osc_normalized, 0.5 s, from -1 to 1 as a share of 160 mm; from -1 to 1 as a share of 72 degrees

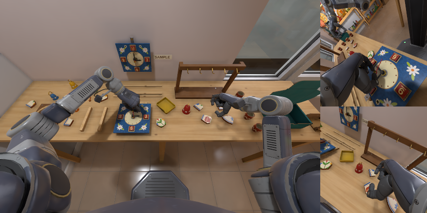R 435 -270 990, 0 34 -94, 98 16 6, 19, tips 17 23 107, 17 71 108, 6 44 74, -10 40 66, -22 39 59. L 465 147 932, 1 -1 -100, 37 93 0, 0, tips 18 -35 106, 19 -56 108, 7 -44 67, -10 -41 59, -21 -40 53. Base. Head 0 55. Camera 106 -1 1488, 57 0 -82, 0 -100 0

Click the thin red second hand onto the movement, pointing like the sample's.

[0.000, 0.000, 0.000, 0.000, 0.000, 0.000, 0.59, 0.000, 0.000, 0.000, 0.000, 0.000, 0.000, 0.000, 0.000, 0.000, 0.000, 0.000, 0.000, 0.000, 0.000, 0.000, -0.081, 0.031, -0.066, -0.002, 0.005, -0.201, 0.99, 0.000, 0.000, 0.000, 0.000, 0.000, 0.000, 0.000, 0.000, 0.000, 0.000, 0.000, 0.000, 0.000, 0.000, 0.000, 0.000, 0.000, 0.000, 0.000, 0.000]
